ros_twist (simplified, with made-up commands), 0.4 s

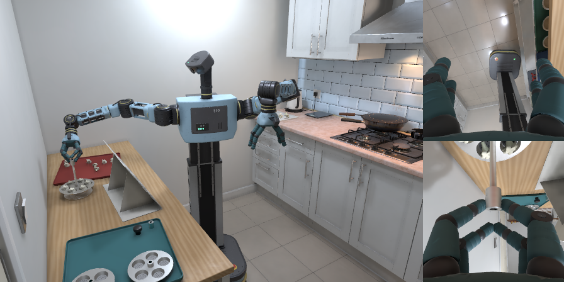R 82 -722 211, 73 5 -68, -7 100 0, 15, tips 19 -15 130, 19 16 131, -19 6 127, -19 -6 127. L 513 161 357, 0 0 -100, 0 -100 0, 112, tips 19 66 131, 19 -66 131, -19 -66 131, -19 66 131. Base. Camera 1556 -272 760, -93 18 -33, 20 98 -3

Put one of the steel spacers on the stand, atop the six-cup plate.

right_twist: {linear: {x: -0.001, y: -0.001, z: -0.066}, angular: {x: 0.00, y: 0.00, z: 0.00}}
right_gripper: {position: 0.000}
right_thumb: {thumb_x: 0.000, thumb_y: 0.000, thumb_z: 0.000}
right_index: {index_x: 0.000, index_y: 0.000, index_z: 0.000}
right_middle: {middle_x: 0.000, middle_y: 0.000, middle_z: 0.000}
right_ring: {ring_x: 0.000, ring_y: 0.000, ring_z: 0.000}
left_twist: {linear: {x: 0.000, y: 0.000, z: 0.000}, angular: {x: 0.00, y: 0.00, z: 0.00}}
left_gripper: {position: 0.112}
left_thumb: {thumb_x: 0.000, thumb_y: 0.000, thumb_z: 0.000}
left_index: {index_x: 0.000, index_y: 0.000, index_z: 0.000}
left_middle: {middle_x: 0.000, middle_y: 0.000, middle_z: 0.000}
left_ring: {ring_x: 0.000, ring_y: 0.000, ring_z: 0.000}
cmd_vel: {linear: {x: 0.000, y: 0.000}, angular: {z: 0.000}}
